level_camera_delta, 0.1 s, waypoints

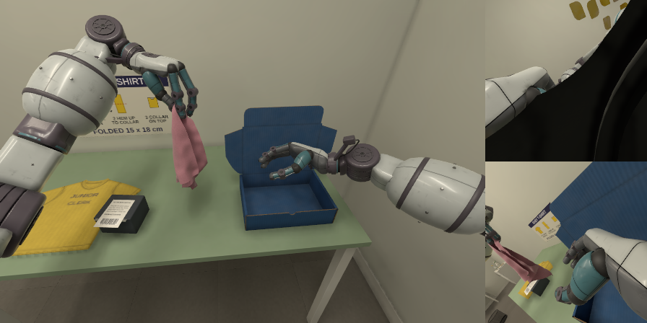R 84 382 516, -91 31 -29, -30 1 95, 56, tips 22 20 153, 30 96 155, 6 96 154. L -153 202 515, 38 90 -21, -88 42 22, 0, tips 15 -50 152, 31 -57 153, 6 -63 155. Base. Head -5 35. Camera 1382, 0 57 82, 100 0 0

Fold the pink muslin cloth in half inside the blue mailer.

R500500500t500500500i500501500m501500500 L500501499500498499500t510473489i497516492m501511494 B500501500 E498501
